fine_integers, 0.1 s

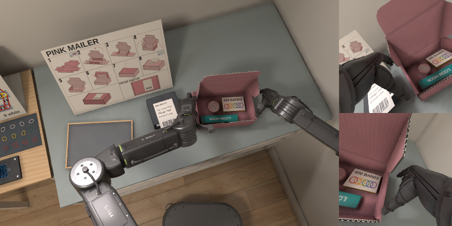R 595 -162 869, -6 26 -96, 97 -21 -12, 61, tips 11 -11 103, 13 89 104, 5 37 62, -9 33 56, -18 33 50. L 546 96 928, 12 -23 -97, -99 -7 -11, 81, tips 13 11 103, 19 -89 104, 5 -90 105, -9 -34 56, -18 -33 50. Base. Camera 236 188 1888, 30 0 -95, 0 -100 0
59481,-16182,86948,-22656,-17966,-1650,6105,1101,-1103,10283,1272,8872,10392,521,3652,6245,-857,3344,5582,-1796,3302,5020,54623,9553,92789,22101,-20781,3823,8060,1277,1059,10322,1927,-8906,10425,524,-8956,10532,-864,-3365,5566,-1823,-3256,5028,0,0,0

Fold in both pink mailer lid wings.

59497,-16285,85855,-22877,-18158,-1885,4557,756,1153,10603,1266,8868,10397,519,3653,6253,-823,3412,5569,-1803,3247,5004,56980,7990,92427,21299,-22263,4318,8060,1283,1056,10319,2017,-8817,10419,450,-8932,10564,-872,-3375,5496,-1803,-3253,5033,17,7,3
